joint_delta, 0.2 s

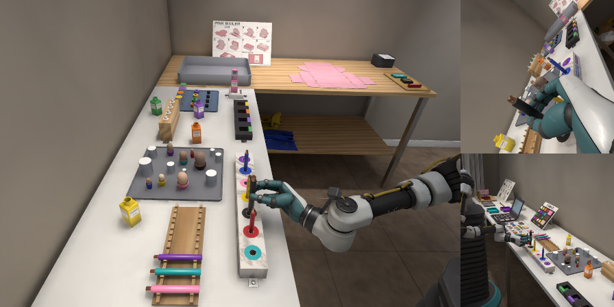R joints -27 37 118 120 57 6, 392 -435 117, 100 -7 0, -7 -100 -3, 13, tips 15 32 124, 24 60 126, 7 60 125, -10 42 56, -22 42 51. Torso joints 375. Base. Camera 479 109 620, -3 -82 -57, -100 1 3

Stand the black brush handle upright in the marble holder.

R504493492490493501487t501510497i499495498m499494497r500500500l501499500 B500500500
